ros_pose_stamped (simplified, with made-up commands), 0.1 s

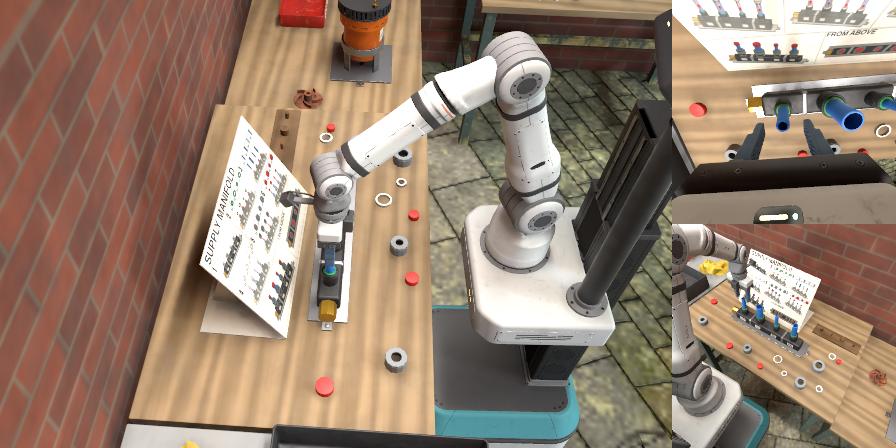R 495 117 168, 0 0 -100, -4 -100 0, 55. Base. Camera 476 941 1276, 1 -63 -78, -100 -2 1
pose: {position: {x: 0.4953, y: 0.1172, z: 0.1679}, orientation: {x: -1.000, y: 0.022, z: -0.002, w: 0.001}}
gripper: {position: 0.0551}
base: {forward: 0.0000, left: 0.0000, turn_left: 0.000}

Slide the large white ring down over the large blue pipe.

pose: {position: {x: 0.4811, y: 0.0872, z: 0.1961}, orientation: {x: -1.000, y: 0.023, z: -0.001, w: 0.001}}
base: {forward: 0.0002, left: 0.0000, turn_left: 0.000}
